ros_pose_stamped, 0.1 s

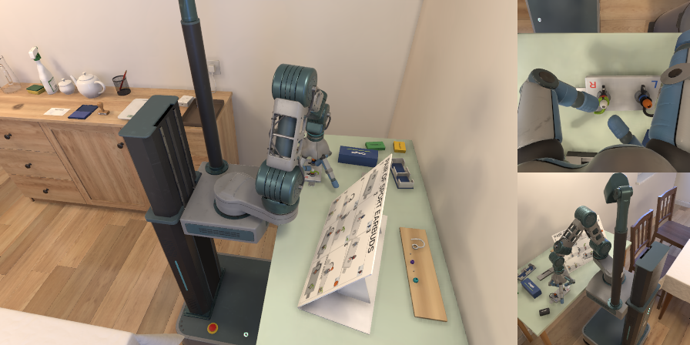R 300 249 36, 1 1 -100, 70 71 1, 24, tips 0 -22 128, 125 0 138, 0 21 128, -124 0 138. Base. Camera 319 -704 864, -18 73 -66, 98 20 -5
pose: {position: {x: 0.2999, y: 0.2485, z: 0.0364}, orientation: {x: 0.380, y: 0.925, z: 0.008, w: 0.001}}
gripper: {position: 0.0243}
thumb: {thumb_x: 0.0000, thumb_y: -0.0218, thumb_z: 0.1277}
index: {index_x: 0.1246, index_y: 0.0000, index_z: 0.1376}
middle: {middle_x: 0.0000, middle_y: 0.0215, middle_z: 0.1276}
ring: {ring_x: -0.1239, ring_y: 0.0000, ring_z: 0.1382}
base: {forward: 0.0000, left: 0.0000, turn_left: 0.000}

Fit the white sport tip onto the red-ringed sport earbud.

pose: {position: {x: 0.2994, y: 0.2476, z: 0.0714}, orientation: {x: 0.380, y: 0.924, z: 0.041, w: 0.012}}
gripper: {position: 0.0730}
thumb: {thumb_x: 0.0000, thumb_y: -0.0518, thumb_z: 0.1567}
index: {index_x: 0.1248, index_y: 0.0000, index_z: 0.1379}
middle: {middle_x: 0.0000, middle_y: 0.0495, middle_z: 0.1556}
ring: {ring_x: -0.1238, ring_y: 0.0000, ring_z: 0.1385}
base: {forward: 0.0001, left: 0.0000, turn_left: 0.000}
